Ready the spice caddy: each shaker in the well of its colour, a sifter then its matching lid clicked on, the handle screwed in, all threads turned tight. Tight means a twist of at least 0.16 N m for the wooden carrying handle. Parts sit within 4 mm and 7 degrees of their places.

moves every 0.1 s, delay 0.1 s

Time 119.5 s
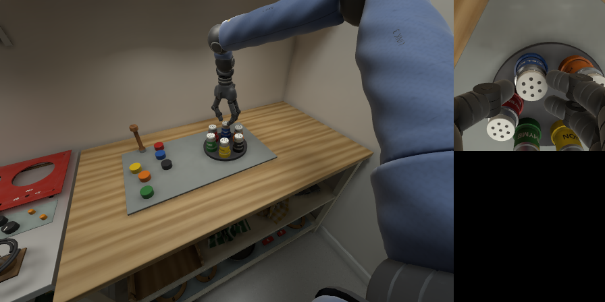C539 R500610444500600500584500446039t500469676i515530678m485531677e580495372

R465489458e491492497
R464496455i500506500e490496499
R463500454t500497500e488499501
R463502455m500501500e486500503
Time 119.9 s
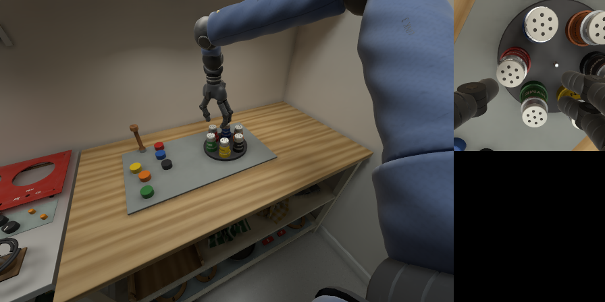C539 R487607427500600501584500446068t500454677i515545678m485545678e576491371

R462505454t500499500i500501500e484502504
R463508453e482505505
R463510454e480506505
R463510456499500501500e479507505
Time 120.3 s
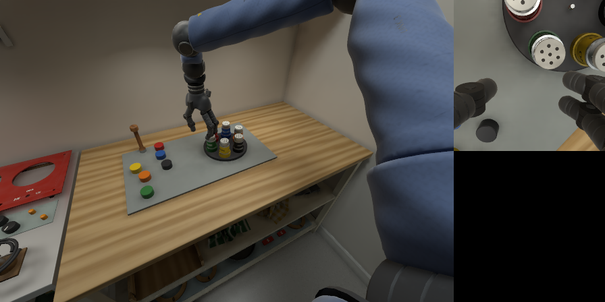C539 R472610408501600501584500446070t500453677i515545678m485545678e568492372

R464511456e476507505
R465511455
R464512454
R463512454
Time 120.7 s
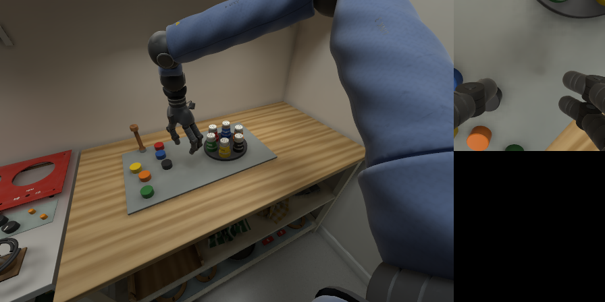C539 R457615390500600500584500446070t500453677i515545678m485545678e557494374

R463512455
R463511455e464507501
R463512454e462507500
R464511455e462508499
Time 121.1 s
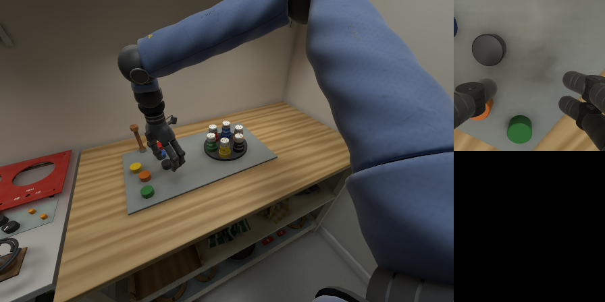C539 R442621372500600500584500446070t500453677i515545678m485545678e542496374

R468512460
R473512466
R482512477
R489511486
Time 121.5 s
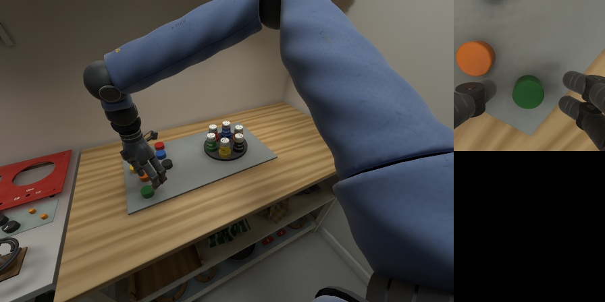C539 R430626357500600500584500446070t500453677i515545678m485545678e529500373

R495507494
R498502497
hold
hold
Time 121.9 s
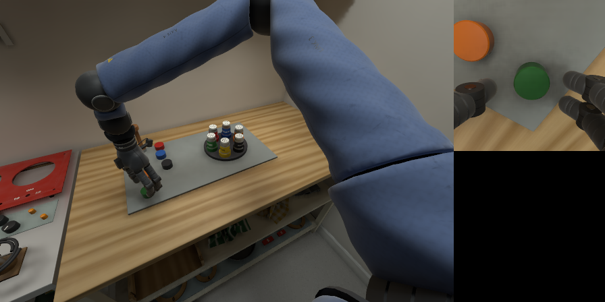C539 R428629355500600500584500446070t500453677i515545678m485545678e527501373

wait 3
R498499498
hold
hold
R500499499
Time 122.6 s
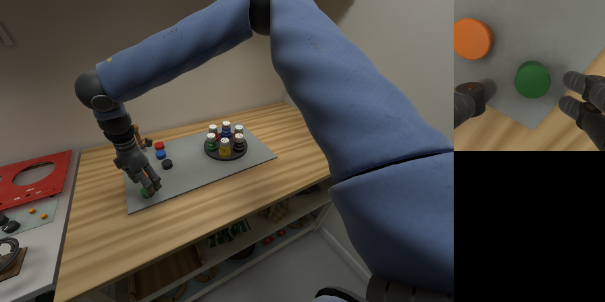C539 R428629355500600500584500446070t500453677i515545678m485545678e527501373

hold
R500502499t500508500i500492500m500491500
R500508499t500512500i500488500m500488500
R500513499t500512500i500488500m500488500
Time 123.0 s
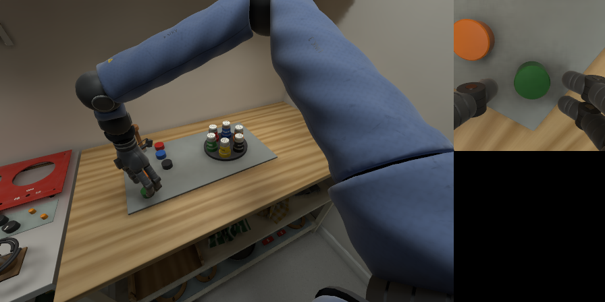C539 R428631355500600500584500446054t500461677i515538678m485537678e527502374

R499514499t500512500i500488500m500487500
R499512499t500504500i500497500m500498500
R500508499t500507498i500495499m500494498
R500504499t500515495i500489497m500488496
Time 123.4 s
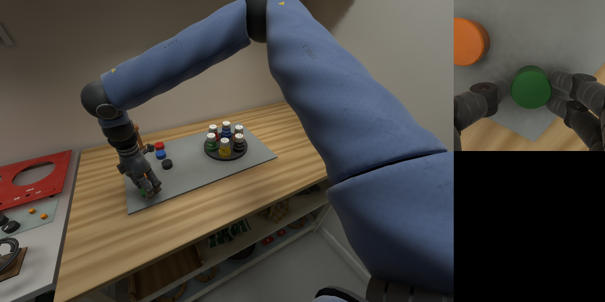C539 R428636355500600500584500447040t500468677i515531678m485531678e526506375

Rt500524491i500481494m500481494
Rt500524491i500481494m500481494
R500500498i500482495m500481495
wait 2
Rt500524492
hold
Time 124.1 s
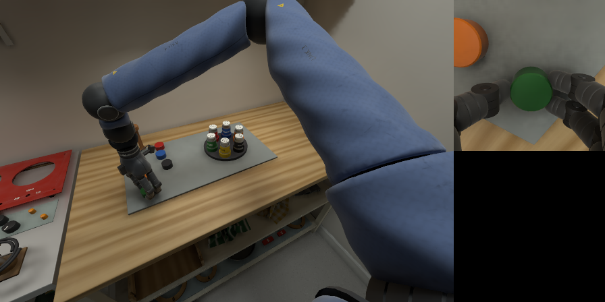C539 R428636355500600500584500446036t500470676i515529677m485528677e526506375

hold
R503493503
R508485508e512490499
R517480519e524486500
R526480528e533489502
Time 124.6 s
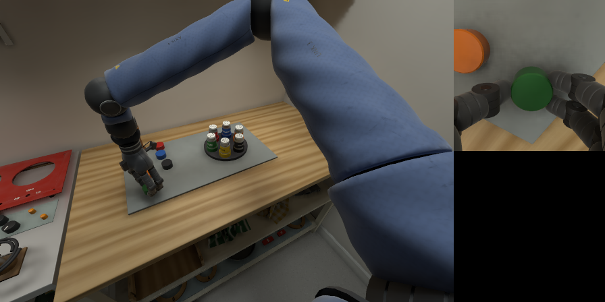C539 R432631359500600500585500447036t500471676i515529678m485529678e531503375

R531480535e539490502
R533481536e539490501
R533482537e537491500
R534481538e537491499
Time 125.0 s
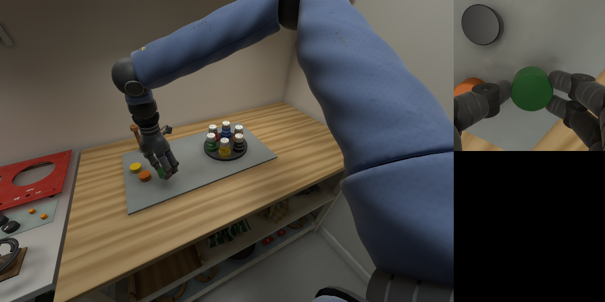C539 R445624374499600500584500446036t500471676i515529678m485529678e547498375

R533482537e535492498
R533482537
R534482537
R534481537
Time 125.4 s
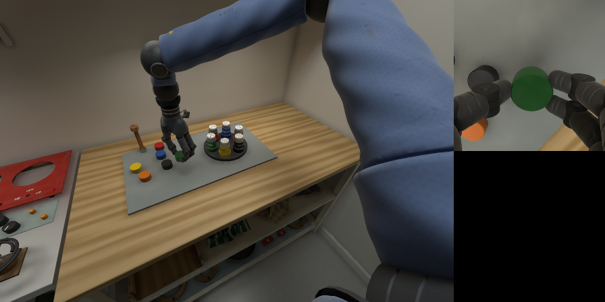C539 R459617390499600499584500446036t500471676i515529678m485529678e562495374

R534481537
R533481537e523493494
R533482537e521492493
R532483535
